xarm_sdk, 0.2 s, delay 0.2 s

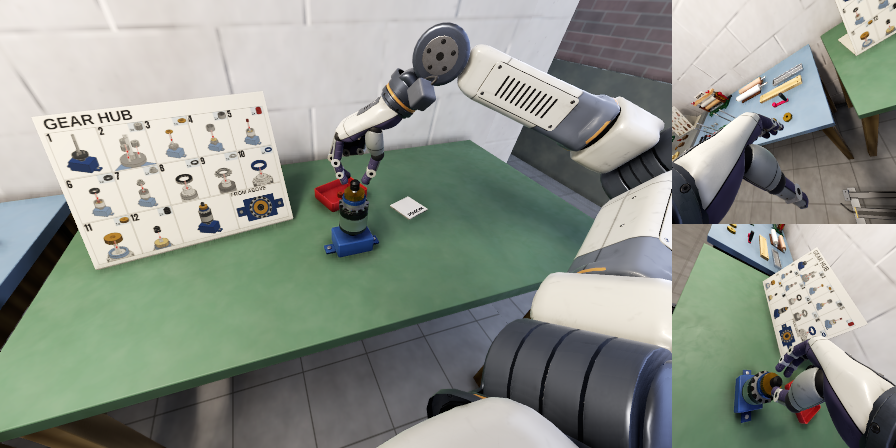R 454 -333 1031, 0 1 -100, 77 64 0, 22, tips 15 28 125, 24 66 126, 6 65 125, -10 42 62, -22 41 57. L 375 499 1090, 0 0 -100, -100 0 0, 96, tips 15 12 123, 21 -106 124, 4 -106 125, -13 -107 122, -28 -104 102. Base. Head -36 41. Camera 119 -49 1292, 62 -44 -65, -58 -81 0
right.set_servo_cartesian([454.2, -332.9, 1030.7, 179.8, -0.3, 130.0])
right.set_gripper_position(196)
right.move_thumb(14.6, 28.2, 124.5)
right.move_index(24.0, 65.6, 125.8)
right.move_middle(5.7, 65.1, 125.0)
right.move_ring(-10.3, 41.8, 62.0)
right.move_little(-22.1, 40.6, 57.0)
left.set_servo_cartesian([375.5, 499.0, 1089.9, -180.0, 0.0, -90.1])
left.set_gripper_position(850)
left.move_thumb(15.0, 12.0, 123.1)
left.move_index(21.1, -105.7, 124.2)
left.move_middle(4.0, -106.2, 125.3)
left.move_ring(-12.6, -106.9, 121.5)
left.move_little(-28.2, -104.4, 102.2)
base.move(0.0, 0.0, 0.0)
head.move(-35.5, 40.7)

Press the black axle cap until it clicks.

right.set_servo_cartesian([469.1, -321.2, 1043.9, 179.8, -0.2, 130.0])
right.set_gripper_position(201)
right.move_thumb(14.7, 28.2, 124.5)
right.move_index(23.9, 65.5, 125.8)
right.move_middle(5.7, 65.8, 125.1)
right.move_ring(-10.3, 41.8, 64.0)
right.move_little(-21.2, 39.6, 58.8)
left.set_servo_cartesian([375.6, 499.4, 1089.6, -180.0, 0.0, -90.1])
